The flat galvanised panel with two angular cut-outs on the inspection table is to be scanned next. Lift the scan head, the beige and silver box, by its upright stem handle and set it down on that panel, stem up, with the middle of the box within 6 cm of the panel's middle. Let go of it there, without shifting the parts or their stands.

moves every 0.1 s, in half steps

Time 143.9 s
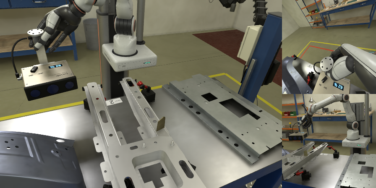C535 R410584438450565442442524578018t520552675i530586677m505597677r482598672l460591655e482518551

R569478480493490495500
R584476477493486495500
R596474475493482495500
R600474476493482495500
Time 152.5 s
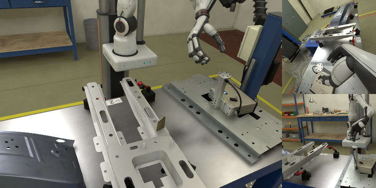C535 R590595470554558440417528452072t522520676i530613678m505613678r482614672l461616655e498515573

R492462511
R495478505
hold
R498500500
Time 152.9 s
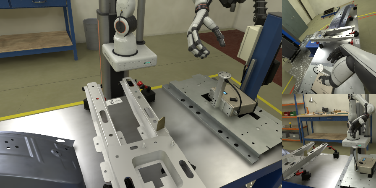C535 R589591472554559440417528453072t522520676i530613678m505613678r482614672l461616655e495514574

hold
hold
hold
R496498499
hold
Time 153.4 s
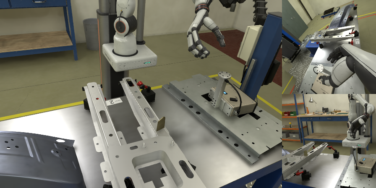C535 R589591471554559440417528452072t522520676i530613678m505613678r482614672l461616655e495514574

R496498499
hold
hold
hold
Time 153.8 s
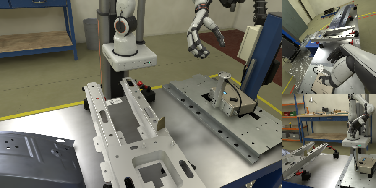C535 R589591471554559440417528452072t522520676i530613678m505613678r482614672l461616655e495514574

hold
hold
hold
hold
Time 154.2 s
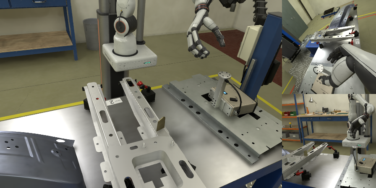C535 R589591471554559440417528452072t522520676i530613678m505613678r482614672l461616655e495514574

done
